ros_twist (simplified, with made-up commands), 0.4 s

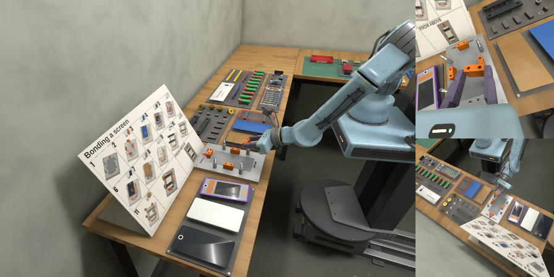R 557 297 86, 84 -31 -44, -36 -93 -4, 35. Base. Camera 582 1012 619, 15 -79 -60, -99 -17 -3

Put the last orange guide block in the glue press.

twist: {linear: {x: -0.079, y: 0.092, z: -0.075}, angular: {x: -0.18, y: -0.39, z: 0.39}}
gripper: {position: 0.027}
cmd_vel: {linear: {x: 0.000, y: 0.000}, angular: {z: 0.000}}
